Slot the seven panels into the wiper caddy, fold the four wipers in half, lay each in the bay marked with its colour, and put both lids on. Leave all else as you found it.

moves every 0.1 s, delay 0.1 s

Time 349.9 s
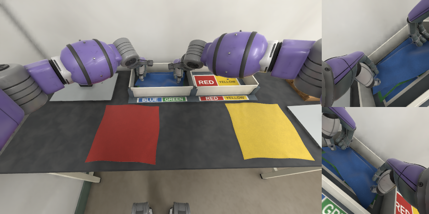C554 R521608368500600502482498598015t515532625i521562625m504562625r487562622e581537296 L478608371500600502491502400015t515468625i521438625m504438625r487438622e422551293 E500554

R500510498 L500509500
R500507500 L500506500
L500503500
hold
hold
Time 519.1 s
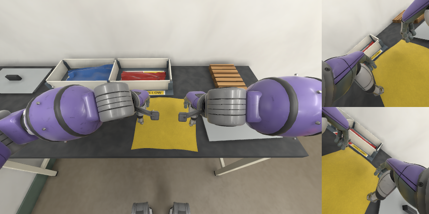C554 R528601311500600501493499600062t515509625i521585626m504586625r488586622e605548277 L485601313500600500487500401062t515491624i521415625m504414625r488414622e409569275 E500554

R500512497 L499512497501500499500
R500515496499501500500 L499515497
R499516497 L499516496
R499517497 L500517497
R500517498 L500517498
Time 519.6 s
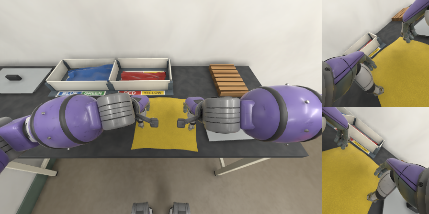C554 R528608310500600500494500600062t515509625i521585626m504586625r488586622e605552276 L485608311501600501486501401062t515491624i521415625m504414625r488414622e408572272 E500554

R500516499e499505499 L500516498
R500514500 L500514499
R500510500 L500510500
R500507499 L500507500
R500504500 L500504500
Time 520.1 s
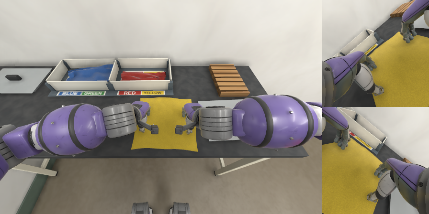C554 R528615309500600500494500600062t515509625i521585626m504586625r488586622e604555275 L485615311501600501487501401062t515491624i521415625m504414625r488414622e407574269 E500554

hold
hold
hold
L500501500
R500502500 L500502500
R500503500 L500504500
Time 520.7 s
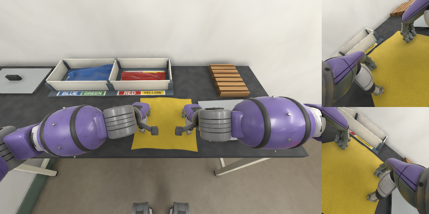C554 R528616309500600500494500600062t515509625i521585626m504586625r488586622e604556275 L485617311501600501487501401062t515491624i521415625m504414625r488414622e407575268 E500554

R500504500 L500504500
R500505500 L500505500
Rt500500499
L500504499
R501504499
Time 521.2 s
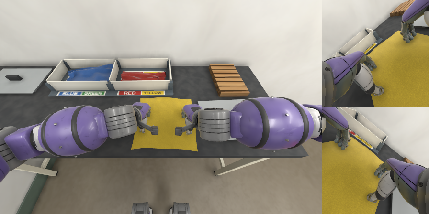C554 R528617309500600500494500600062t515508625i521585626m504585625r488586622e604556275 L485617311501600501487501401063t515492624i521415625m504414625r488414622e407575269 E500554

R501503499 Lm500500501
hold
Lt500500501m500501501
Rt500500501
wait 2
Lt500501500
Rt500505500i500495500m500495501r500495500 Lt500497500i500506500m500506500r500505500
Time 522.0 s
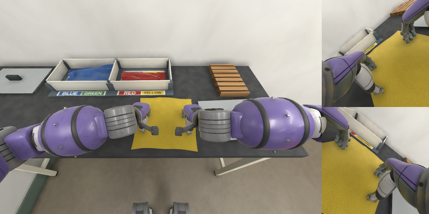C554 R528617309500600500494500600062t515508625i521586626m504586625r488586622e604556275 L485617311501600501487501401062t515492625i521414625m504414626r488414622e408575269 E500554

Rt500511500i500489500m500489501r500489500 L500504499t500491500i500511500m500512500r500511500
Ri500488500m500488500r500488500 Lt500490500i500512500m500512500r500512500
Rt500511500i500488500m500500499r500489500 Li500511500m500500499r500511500
Rt500510500i500494500m500502499r500494500 L499504500t501493500i500503500m500502499r500503500
Rt501505499i500496499m500496499 Lt502477496i500509498m500507498r500501500
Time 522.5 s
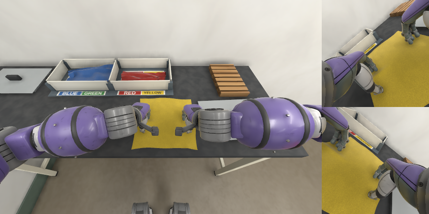C554 R528617309500600500494500600045t515516625i521571626m504581625r488572622e604556275 L485617311501600501486501401050t514489625i521429625m504420625r488428622e408575269 E500554

Rt502520495i500488497m500488499r500498500 Lt503463491i499516495m500514497r500501500
Rt503533489i499481494m500484497r500498500 L499503502t504459488i499518494m500513497r500503500
Rt504537487i499481494m500486497r500497500 Lt503471489i500517495m501513498r500508500
Rt502523491i499486496m500488498r500494500 L500501500t501490497i500510498m501510499r500510500
R500502499t501508498i500491498r500493500 L500502499t500500501i500508499m500505500r500509499
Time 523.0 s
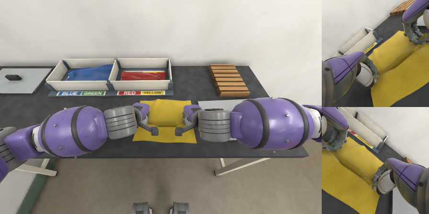C554 R528617309500600500494500600004t517543618i520556622m504568623r488568622e604556275 L485617311501600501487501401000t517454617i520443621m504436622r488432622e407575268 E500554

R500503500t500500502i500493499m500497501r500493500 L500504499t500506504i499505500m500502501r500508499
Rt500496503i500494499r500494500 Lt500509505i500502501m500501502r500506500
Rt499494503i500497500m500499501r500495500 Lt500509504i500500501m500500502r500505500
Rt499492504i500498501r500496499 Lt500507503i500500501m500501501r500504500
Rt499491504i501499501m500500502r500497499 Lt500505502i500499501m500500501r500503500
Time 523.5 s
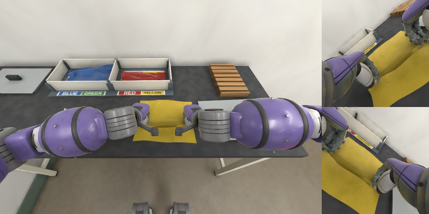C554 R528617310500600500494500600000t516543620i520555623m504561623r488558622e604556275 L485618311501600502487502401002t516461621i521448623m504442623r488445622e407575268 E500554

Rt500493503r500497500 Lt500505502i500498502r500502500
Rm500500501r500497500 Lr500502500
Lt500505502
Rt500496501i500501501 Lm500500501
Lr500501500
hold
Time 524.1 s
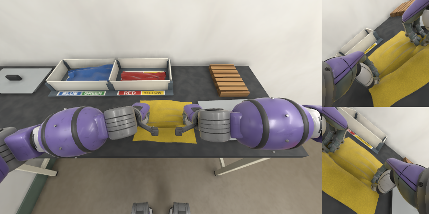C554 R528617310500600501494499600005t516537623i521553624m504561624r487554622e604556275 L485617311501600502487502401003t516463623i520449624m504443624r488448622e407575268 E500554

Rt499496502r500499500 Lr500501500
Rt500504499i500497499m500498500 L500504499498501501500t500496499i500502500m500502500
R500504498497499500500t502516494i499490496m500494498r500499500 L500504499497501501500t501484494i500509496m500506498
R500503499496499499500t503528486i499483492m500490496r500498500 L500503499496500500500t503472487i499516492m500510496
R500503499495500499500t504528486i499481491m500490496 L500503499496500500500t504473486i499517492m500510496r500501500
L500502499497500501500r500502500
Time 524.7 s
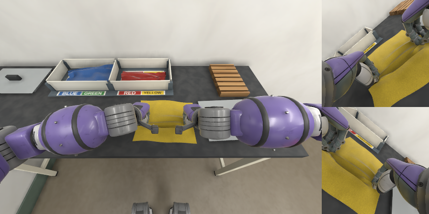C554 R528617309500600498493502600000t516543621i519553624m504557623r487553622e604556275 L485617311500600499486499401000t514456621i521450624m504448623r488449622e408575269 E500554

R501502499498500500500t504520489i501480490r500498500 L500502499498500501500t501508504i500498501m500497503r500502500
R500500500500500500500t505520489i500478490m501495499r500497500 L500500500500500500500t501505504i501502501m500500503r500503500
Lt501502503m500501502
Rt505521488m501495498 Lt501498501i501504499m500504500
Rt505522488i499477490m500494498r500498500 Lt501496501m500505500
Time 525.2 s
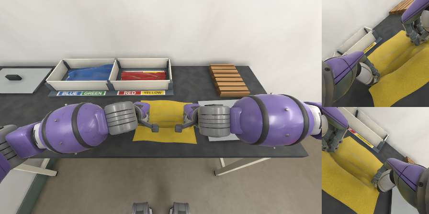C554 R528617309501600496494504600000t514548619i520552625m504552622r487550622e604555276 L485617311501600497486497401000t514460624i521450626m504449625r487453622e408575269 E500554

Ri499477489 Lt501495500i500503499
Rt505523488i498477489 Lt502493500
Rt505524487i498477489r500499500 Lt502489496i499505498m500504498
Rm501494497 Lt504474489i498514494m501508496
R499499500t505525486i497477488m501493497 L500500499t506461480i497523489m502513493
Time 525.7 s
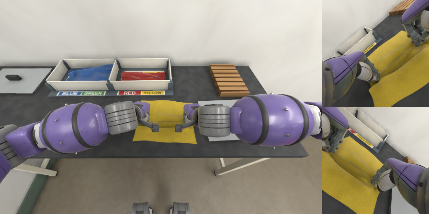C554 R528617310501600496494504600000t514548620i522551626m504551623r487548622e604555276 L485617311500600497486498401000t514457625i522450625m503451626r487453622e408575269 E500554

R499497500 L500498499t506461479i495523488m502513493
R499493500i497476488 L500494500t506466481i494521489
R500490500 L500490501
R500488501 L500487501
R500488502t506526485m501493496 L500487502
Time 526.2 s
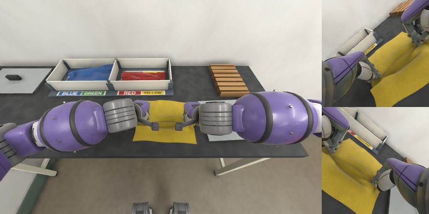C554 R528614309501600496494504600000t514548621i521551626m504550623r487547622e604554276 L485614311500600497486497401000t513449623i522453625m502452626r487453622e408574270 E500554

R500487503 L500486503t507467481i496521488
R500486504 L500487503
R500487503 L500488503t502508501i500496501m501498499r500496500
R500489503 L500489503t501508501m501498500
R501492502 L500491502i501497501
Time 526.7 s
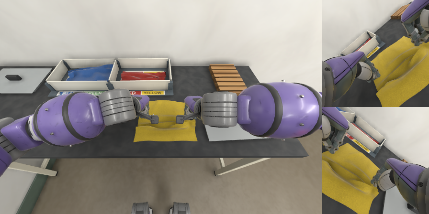C554 R528608311501600496494504600000t514548621i521551626m505550623r487547622e604551277 L485608312500600497486497401000t513450623i522452625m503451626r488452622e408572272 E500554

R501495502 L500495501t500504500i501500500
R500497501 L500498501t500503500
Ri497478488r500504500
L500500500t499502500
hold
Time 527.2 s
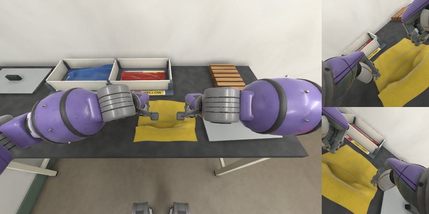C554 R528605312501600496494504600000t514549621i522551626m505550623r487549622e604550277 L485605313500600497486497401000t513452622i523451625m503450626r487449622e409571273 E500554

Rt505521488i497480490m500494497 L500500500t499502500i501499501m499499500
R500502502t503513493i498486494m500497499 L500501502
R500503504t502505497i499491497m499500501 L500503504
R500504505501500500500t500497500i499496499m499502501 L500504505t499503500i500498501
R500504504t499492502i498500500m499503502 L500504505501500500500
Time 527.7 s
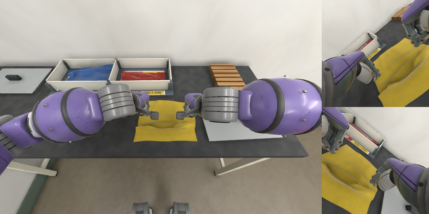C554 R528606312501600496494504600000t515549620i524550626m504550624r487551622e604550277 L485606314500600497486497401000t513452621i524451625m502450625r487449622e409571273 E500554

R500504504 L500504505i500499500
R500504505t500497501e500497502 L500504504
R500504505501500500500m501500500 L500504505t499502500
R500503505 L500503505i501497501
R500503505 L500503505t499501500
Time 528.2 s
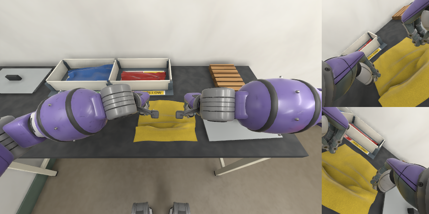C554 R528608315501600498494502600000t513542622i522549625m503553626r487551622e604550278 L485608317500600498486498401000t513454621i523452625m502450625r487449622e409572273 E500554

R500503505t501500500m500499499 L500503505501500500500m500499501
R500504505i499500500 L500504505i501498501e500498501
R500504505501499501500 L499504504
R500504504 L499504504
R500504504501500500500i500499500 L500504504
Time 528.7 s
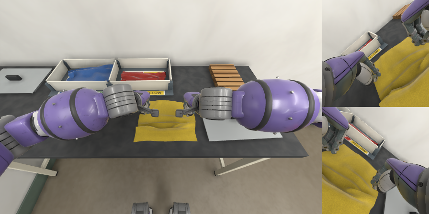C554 R528610317500600498494502600000t513542622i522550626m504552625r487551622e604551278 L485609319500600499486499401000t513454620i524449626m502449626r487449622e409571273 E500554

R500504504 L500504504501499500500t498501501
R500504504 L500504504i499501500
R500504504 L500505504
R500505504501500500500 L500505504i498502499
R500505503t502501501 L500505503t499500500m500501499
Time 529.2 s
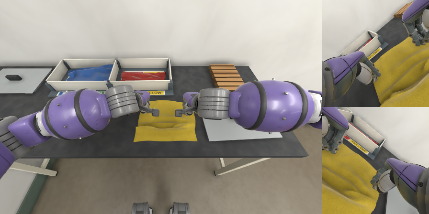C554 R528612320500600499494501600000t513542622i522550626m504552625r487551622e603552278 L485612321500600500487500401000t512455621i524450626m502449626r487449622e410572273 E500554

R500506502 L500505502t499500500
R500506502t502501500 L500505502
R500506501 L500506502
R500506501 L500506501
R500506501 L500506501
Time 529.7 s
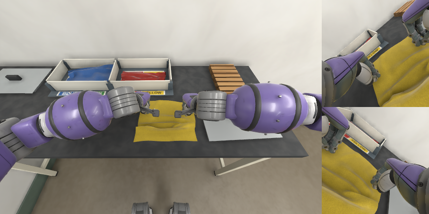C554 R528615321500600500493500600000t513543622i522550626m504553625r487551622e603554278 L485614322500600500487500401000t511455621i522452625m502449626r487449622e410573273 E500554

R500505501i499498499 L500505501
R500503501 L500504501
hold
hold
Lt501485496i499509497m501508498r500504500
Lt504472488i498516492m502512495
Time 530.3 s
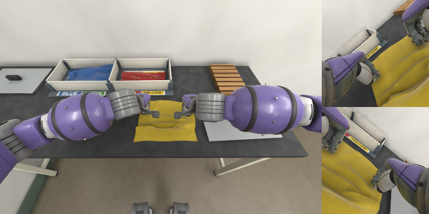C554 R528617321500600500494500600000t513542622i521550625m504553625r487551622e602555278 L485617323500600500487500401000t511455621i522452625m502449626r487449622e410574272 E500554

Lt506465482i496520489m503514493
Lt506467482
hold
R500501500 Lt507468482m501517491
R501502500 Lt507468482i498518490
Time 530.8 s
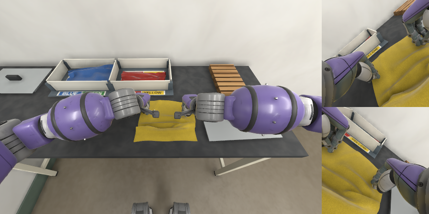C554 R528617321500600500493500600000t513542622i521550625m504553625r487551622e602555278 L485616323500600500487500401000t512450622i520456623m506447628r487453622e410574272 E500554

R500503500 L500502500
R500503501
R500503502t503510496i499490496m501497498r500496500 L499502501t508468482
R500503504t504523490i498483493m501493497 L499503503
R500502506t507532483i497478489m501490495 L499503506
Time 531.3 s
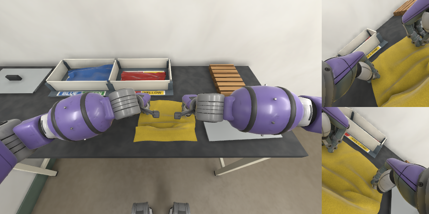C554 R528617322500600500494500600000t513543622i521549625m504552625r487550622e602555278 L485616323500600500487500401000t512449622i521455624m502448627r487453622e410574273 E500554

R500502508t507530484 L499502507
R500502510 L499502508
R500502510t508528484 L500502508
R500502510 L500502508
R500502510 L500502508
